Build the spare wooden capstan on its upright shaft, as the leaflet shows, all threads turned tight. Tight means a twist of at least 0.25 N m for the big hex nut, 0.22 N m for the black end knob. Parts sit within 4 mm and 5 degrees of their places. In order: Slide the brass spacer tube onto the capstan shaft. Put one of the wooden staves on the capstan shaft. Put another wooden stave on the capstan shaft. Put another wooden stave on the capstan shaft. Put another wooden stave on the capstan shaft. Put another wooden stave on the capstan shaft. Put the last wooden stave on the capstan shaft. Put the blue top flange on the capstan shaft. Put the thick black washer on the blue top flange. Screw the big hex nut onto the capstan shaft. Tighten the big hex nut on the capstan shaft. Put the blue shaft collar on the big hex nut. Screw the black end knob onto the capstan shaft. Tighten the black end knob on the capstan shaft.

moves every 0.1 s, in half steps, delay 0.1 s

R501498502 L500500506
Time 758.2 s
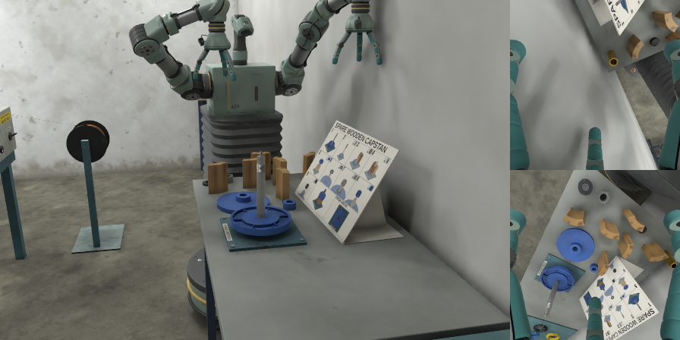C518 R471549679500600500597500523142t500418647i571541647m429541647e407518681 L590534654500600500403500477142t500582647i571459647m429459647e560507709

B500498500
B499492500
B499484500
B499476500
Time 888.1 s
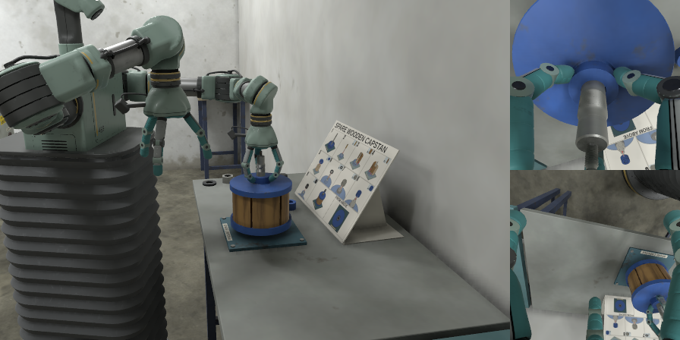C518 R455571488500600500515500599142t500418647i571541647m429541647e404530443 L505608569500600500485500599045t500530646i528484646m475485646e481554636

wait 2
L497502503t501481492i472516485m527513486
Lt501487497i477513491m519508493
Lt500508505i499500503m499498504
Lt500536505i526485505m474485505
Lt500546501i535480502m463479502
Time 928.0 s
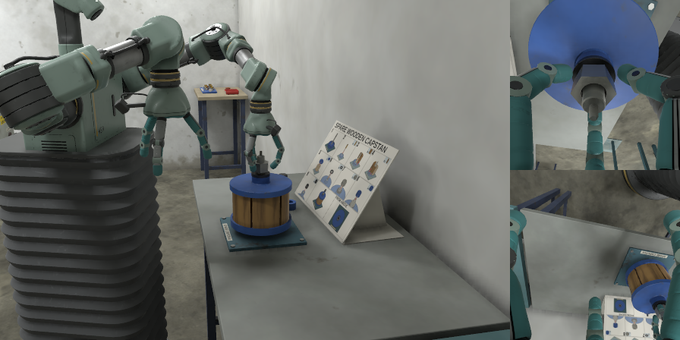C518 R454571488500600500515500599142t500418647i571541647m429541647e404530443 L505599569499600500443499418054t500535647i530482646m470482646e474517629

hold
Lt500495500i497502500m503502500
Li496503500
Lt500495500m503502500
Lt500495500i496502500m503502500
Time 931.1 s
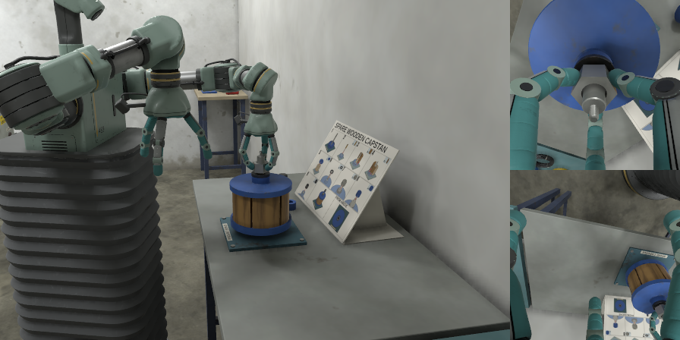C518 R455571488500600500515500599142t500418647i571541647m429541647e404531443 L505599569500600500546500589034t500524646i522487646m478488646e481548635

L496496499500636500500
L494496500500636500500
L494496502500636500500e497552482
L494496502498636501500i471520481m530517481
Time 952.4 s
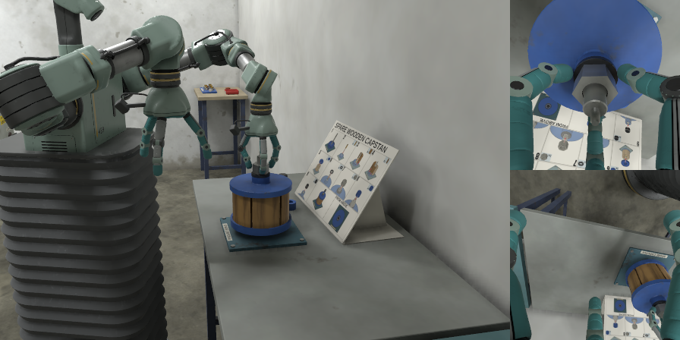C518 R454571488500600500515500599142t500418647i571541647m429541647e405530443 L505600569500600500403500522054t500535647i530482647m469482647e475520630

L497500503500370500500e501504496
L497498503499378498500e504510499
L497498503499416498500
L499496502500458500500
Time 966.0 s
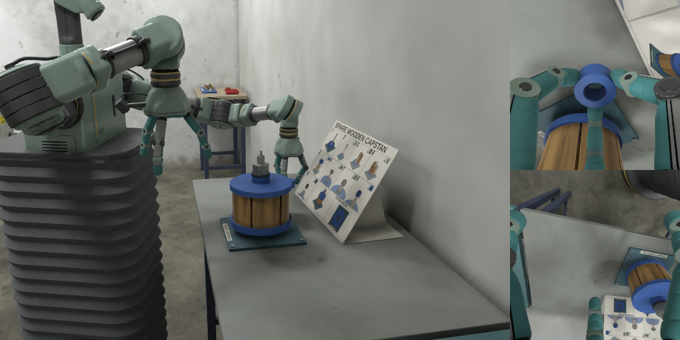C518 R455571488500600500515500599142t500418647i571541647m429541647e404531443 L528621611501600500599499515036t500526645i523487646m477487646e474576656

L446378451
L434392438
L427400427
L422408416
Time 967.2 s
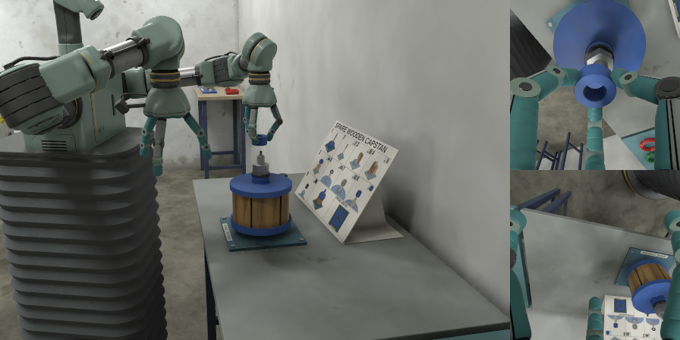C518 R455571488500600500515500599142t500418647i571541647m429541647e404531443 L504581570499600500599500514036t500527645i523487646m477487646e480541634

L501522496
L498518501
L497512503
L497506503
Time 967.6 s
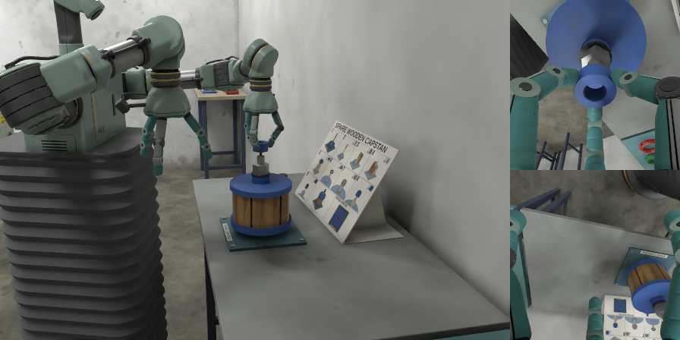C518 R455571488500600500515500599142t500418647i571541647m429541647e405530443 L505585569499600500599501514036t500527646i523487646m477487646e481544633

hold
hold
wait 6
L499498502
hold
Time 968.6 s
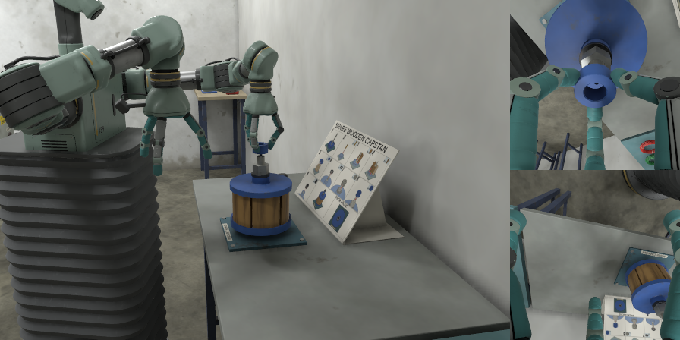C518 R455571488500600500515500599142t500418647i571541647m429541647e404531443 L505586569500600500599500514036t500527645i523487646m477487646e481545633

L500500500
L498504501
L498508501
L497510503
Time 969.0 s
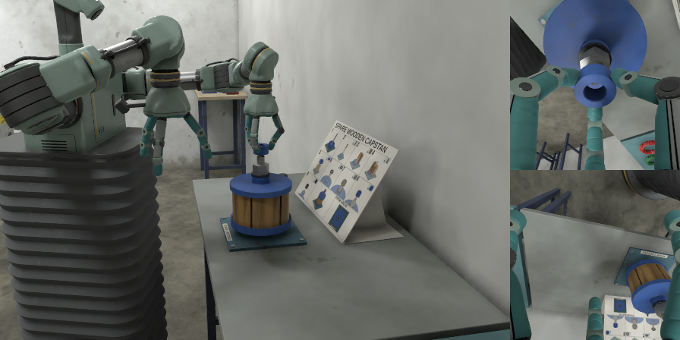C518 R455571488500600500515500599142t500418647i571541647m429541647e404531443 L505587569500600500599500514036t500527645i523487646m477487646e481546633

L497508503
L497508503
L499508502
L499510502
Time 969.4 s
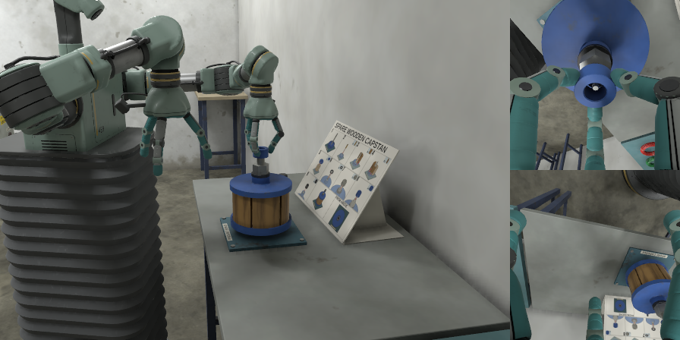C518 R455571488500600500515500599142t500418647i571541647m429541647e404531443 L505589569500600500599500514036t500527645i523487646m477487646e481548633

L497510503
L497510503
L497508503
L499508502
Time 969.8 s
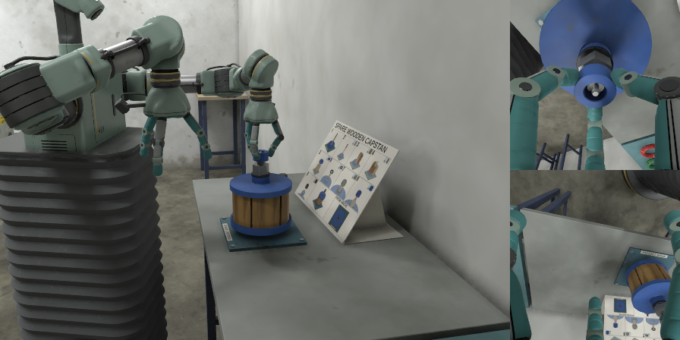C518 R455571488500600500515500599142t500418647i571541647m429541647e404531443 L505592569499600500599501514036t500527646i523487646m477487646e481550633

L499508502
L497510503
L497510503
L497510503
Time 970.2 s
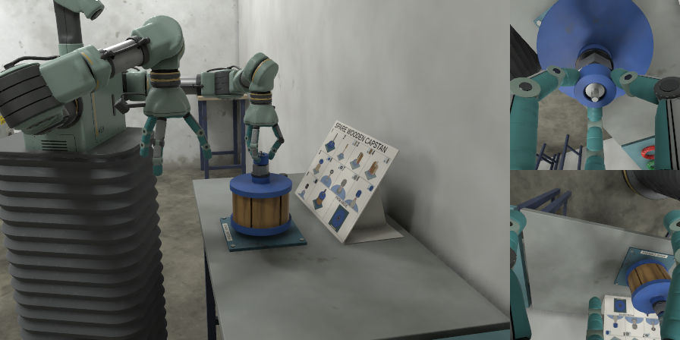C518 R454571488500600500515500599142t500418647i571541647m429541647e404531443 L505594569500600500599500514036t500527646i523487646m477487646e481552634

L499506502
hold
hold
L497504503502500499500
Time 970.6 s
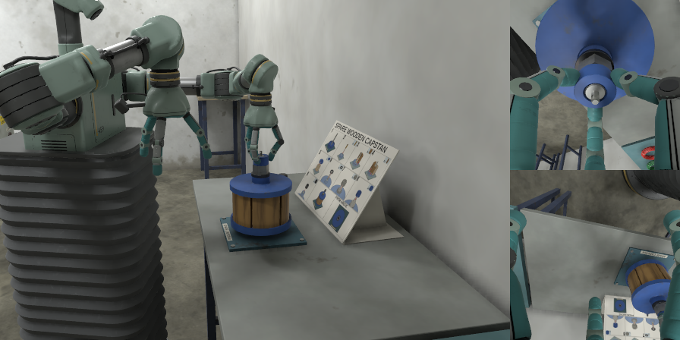C518 R454571488500600500515500599142t500418647i571541647m429541647e404531443 L505594569500600499599500514036t500526645i523487646m477487646e481552634

hold
hold
hold
L499496502
hold
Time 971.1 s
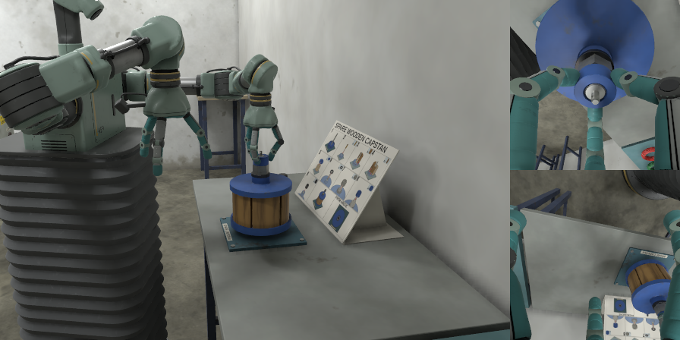C518 R454571488500600500515500599142t500418647i571541647m429541647e405531443 L505594569500600500599500514036t500526645i522487646m477487646e481552633

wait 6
Lt500484493i479513489m522512489
Lt500495499i493504498m507504498
Lt500501500i501500500m499500500
Lt500502500i502499500m498499500
Lt500503500i503499500m498498500
Lt500504500i504498500m497498500
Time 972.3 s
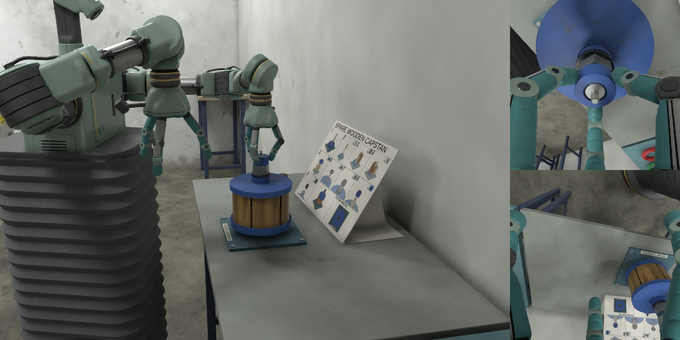C518 R454571488500600500515500599142t500418647i571541647m429541647e404531443 L505594569500600500599500514042t500529646i525486646m474486646e481551633

Lt500507500i507496500m493496500
Lm494497500
hold
hold
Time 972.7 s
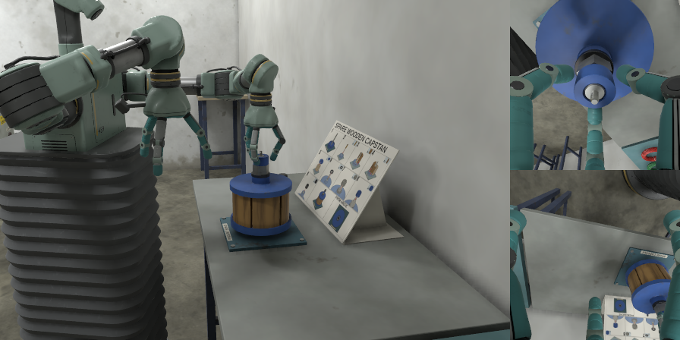C518 R455571488500600500515500599142t500418647i571541647m429541647e404531443 L505594569500600500599500514055t500536646i531482646m469482646e481551633

hold
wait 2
Le499480502
Le499462504
Le497442505
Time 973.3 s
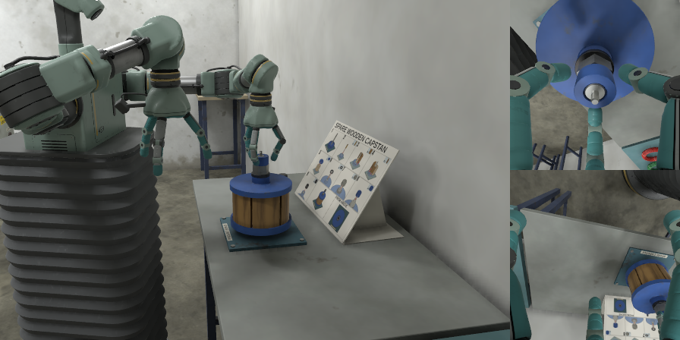C518 R455571488500600500515500599142t500418647i571541647m429541647e404530443 L505594569500600501599500514057t500536646i532482646m468482646e481548634

Le495442506
L497498503e494438500
Le491436498
Le490436493
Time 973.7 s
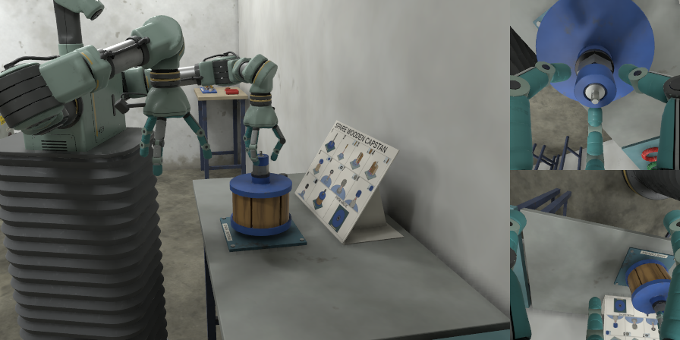C518 R454571488500600500515500599142t500418647i571541647m429541647e404531443 L505594569500600501599500514057t500536646i532482646m468482646e480537635

Le487438491
Le486442487
hold
hold
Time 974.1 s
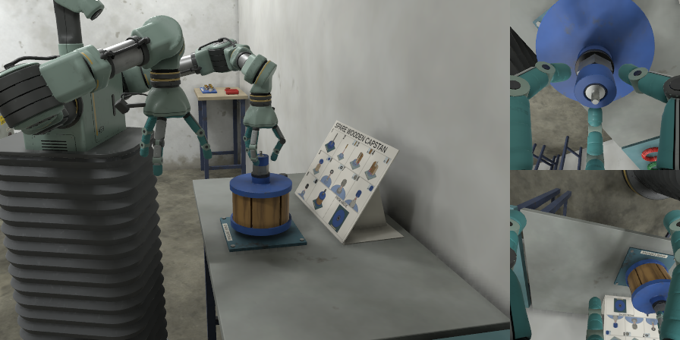C518 R454571488500600500515500599142t500418647i571541647m429541647e404531443 L505594569500600500599500514057t500536646i532482646m468482646e477526634

hold
hold
L499476504500498500500t500497500i497502500m504502500
L496456509500496500500t500495499i493504498m507504498
L495440524500492500500t500498500i498501500m502501500
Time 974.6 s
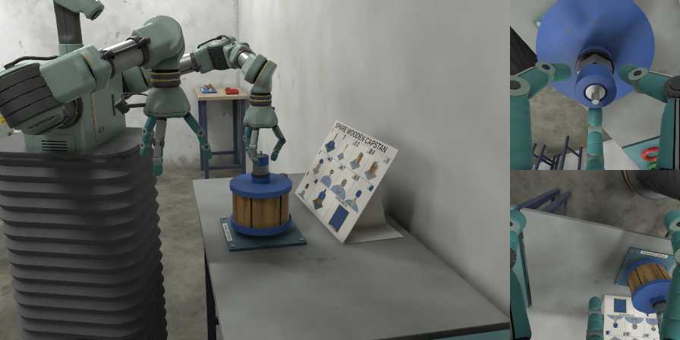C518 R455571488500600500515500599142t500418647i571541647m429541647e405531443 L505592569500600500599500515054t500535646i531482646m469482646e477524634

L489444547500488500500t500495499i493504498m507504498
L485472579498484501500t500488497i485508495m515508495e485472571
L484506609498482501500t500499500i498501500m502501500
L491536628500480500500t500504502i505497502m495497502
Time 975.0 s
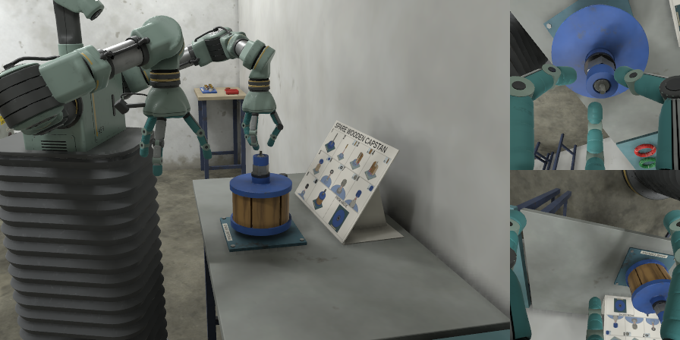C518 R454571488500600500515500599142t500418647i571541647m429541647e405531443 L504585578500600500597500522032t500526644i520488643m480488643e474519645

L499552634500480500500
L512560634500480500500
L517562632500480500500
L524560633500480500500
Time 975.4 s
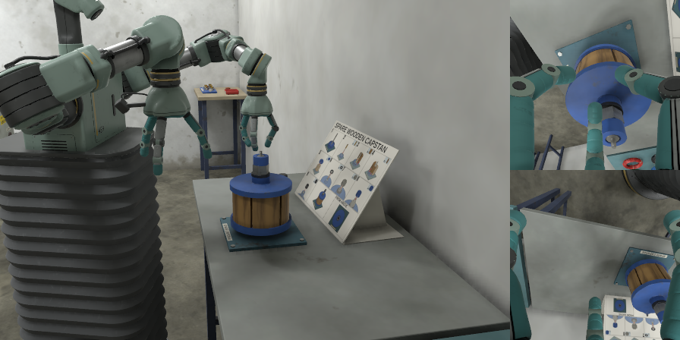C518 R455571488500600500515500599142t500418647i571541647m429541647e404531443 L504594601500600499594500534048t500533647i528484646m472484646e471525666

L528560633500480500500
L532560632500480500500
L536562631500480500500e475548564
L538560631500480500500
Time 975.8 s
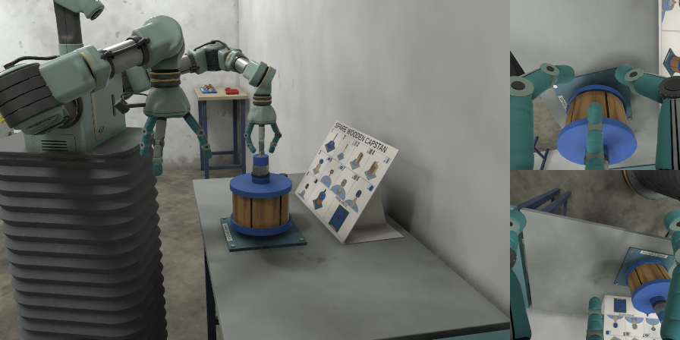C518 R454571488500600500515500599142t500418647i571541647m429541647e404531442 L510605624500600499589500546049t500533647i528483646m472484646e466535681

L537560629502480499500
L537560629502480499500
L539560628502480499500
L539560628500480500500
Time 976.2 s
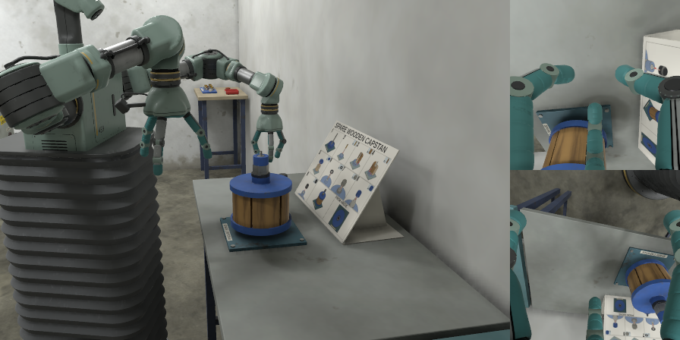C518 R455571488500600500515500599142t500418647i571541647m429541647e404531442 L517617647500600500583500556049t500533647i528483646m472484646e461543689

L539560628500480500500
L537560629499480498500e498546507
L539558626501480498500e505546494
L536558625501480498500e517546480
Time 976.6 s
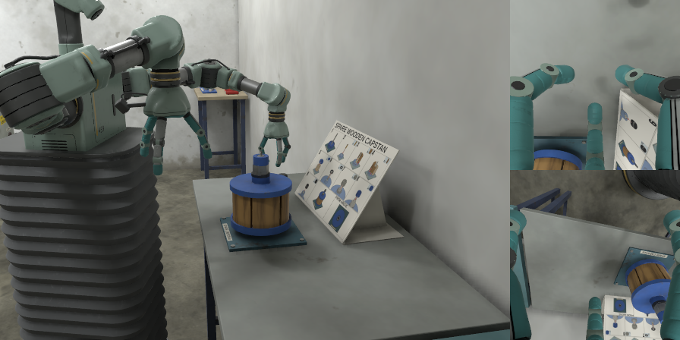C518 R455571488500600500515500599142t500418647i571541647m429541647e404531443 L524628670499600499575501566049t500533647i528483646m472484646e460551692

L535558615502482499500
L526552588501486498500
L515550558501490498500
L506532527501494498500
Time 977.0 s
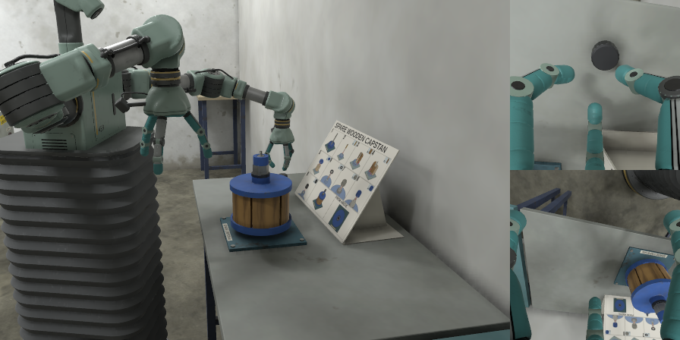C518 R455570488500600500515500599142t500418647i571541647m429541647e404530442 L530639689500600499568501573049t500533647i528483646m472484646e463560687

hold
L498500501
hold
hold
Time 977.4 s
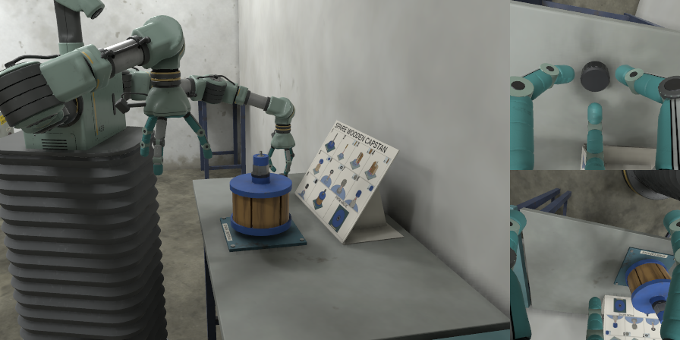C518 R454570488500600500515500599142t500418647i571541647m429541647e404530442 L531642692500600500567500575049t500533647i528483646m472484646e464562686

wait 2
L497496497
L496496495
hold
L497496497
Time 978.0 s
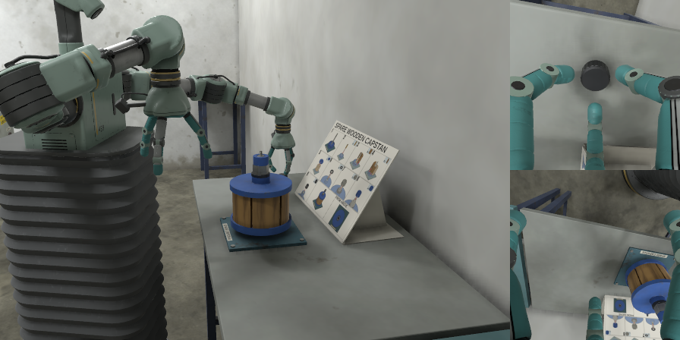C518 R455571488500600500515500599142t500418647i571541647m429541647e404530442 L531642691500600500567500575049t500533647i528483646m472484646e463561686

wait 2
L498502499
L498508499501500502500
L498518499
L498524499
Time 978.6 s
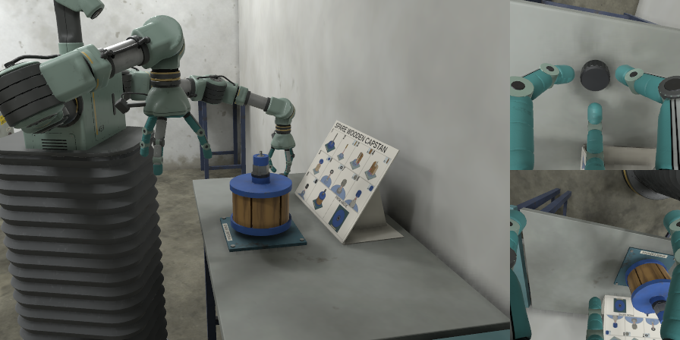C518 R454570488500600500515500599142t500418647i571541647m429541647e404530442 L532643691500600500567500575049t500533647i528483646m472484646e464563684

L496524499
L496518499
L496512499
hold
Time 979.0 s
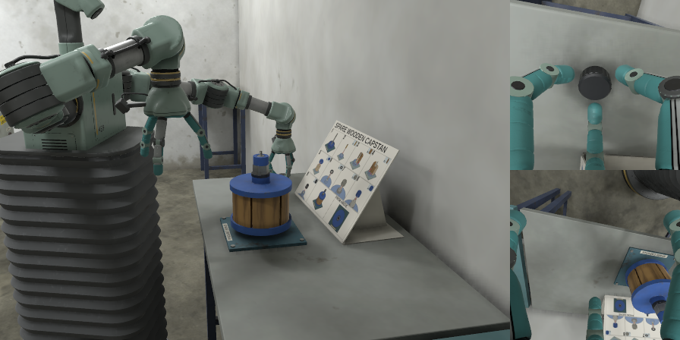C518 R455571488500600500515500599142t500418647i571541647m429541647e404530442 L532647691499600500566500575049t500533647i528483646m472484646e465566682

L498500499
hold
hold
hold
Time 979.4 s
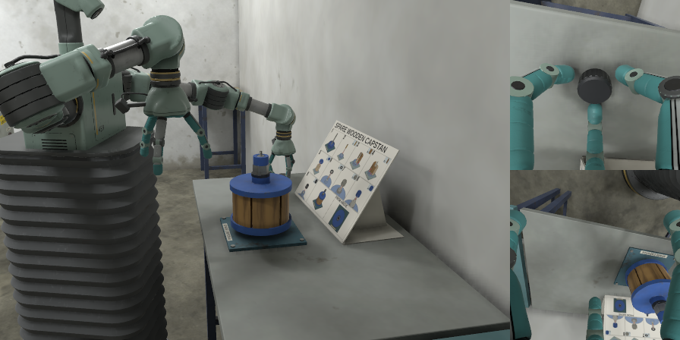C518 R455571488500600500515500599142t500418647i571541647m429541647e404530442 L532648691499600500567500575049t500533647i528483646m472484646e465566682

hold
hold
L494496500
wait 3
Lt500495500i497502501m503502501
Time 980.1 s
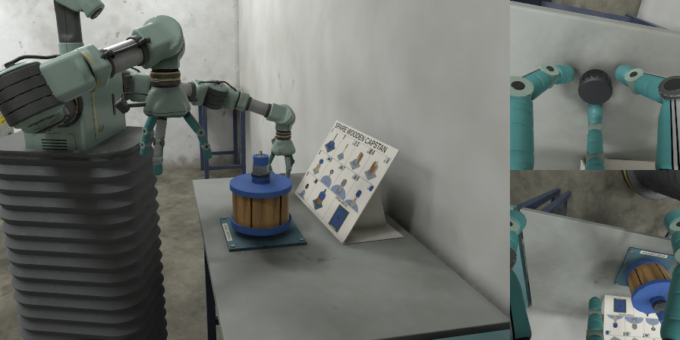C518 R455570488500600500515500599142t500418647i571541647m429541647e404530442 L531648691499600500566500575049t500533647i528483646m472484646e465566682

hold
Lt500495500i496502500m504502500
Lt500495500i495503500m505503500
Lt500495500i495503500m505503500
Lt500495500i495503500m505503500
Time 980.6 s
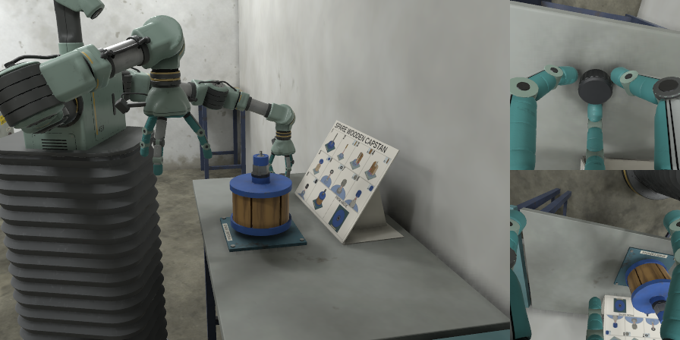C518 R455571488500600500515500599142t500418647i571541647m429541647e404530442 L531648691499600500566500575038t500526647i524486647m476486647e465566682

Lt500495500i495503500m505503500
Lt500499500i495503500m501501500
Lt500494498i493504497m508505497
Lt500485493i481511489m520512489
